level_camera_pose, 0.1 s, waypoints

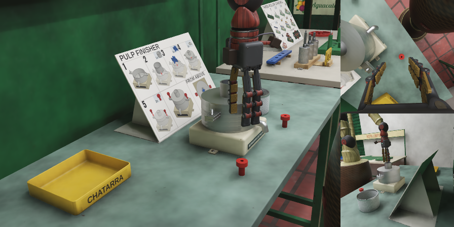R 159 344 855, -1 100 1, 34 1 -94, 72. Base. Camera 510, -2 37 93, 100 5 0
R540586464499600501534501406072 B500500500

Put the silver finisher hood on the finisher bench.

R539570480501600501483501401072 B500501500
